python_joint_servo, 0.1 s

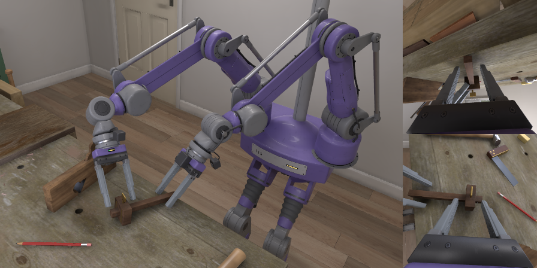R joints 13 41 101 45 74 85, 658 -171 48, 31 60 -73, 93 -34 12, 56. L joints -27 23 122 -12 41 11, 554 -109 20, 63 -23 -74, 35 94 0, 50. Torso joints 268. Camera 1060 351 661, -69 -48 -53, -60 80 5
right.servo_j([0.219, 0.710, 1.766, 0.786, 1.287, 1.479])
right.gripper.move(0.056)
left.servo_j([-0.478, 0.403, 2.135, -0.208, 0.712, 0.198])
left.gripper.move(0.050)
torso.move(0.268)

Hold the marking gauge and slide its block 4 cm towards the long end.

right.servo_j([0.219, 0.708, 1.766, 0.786, 1.286, 1.478])
right.gripper.move(0.016)
left.servo_j([-0.481, 0.403, 2.135, -0.220, 0.714, 0.216])
left.gripper.move(0.010)
